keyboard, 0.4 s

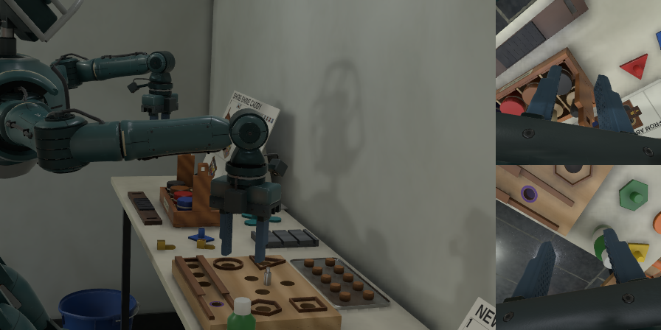R 13 416 1266, 1 100 2, 89 0 -46, 52. L -229 393 2182, 0 100 0, 51 0 86, 36. Base. Camera 574, 1 21 98, 100 -5 0

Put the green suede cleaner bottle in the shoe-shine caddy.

R> d11 f15 s56 q1 L> a4 f4 w1
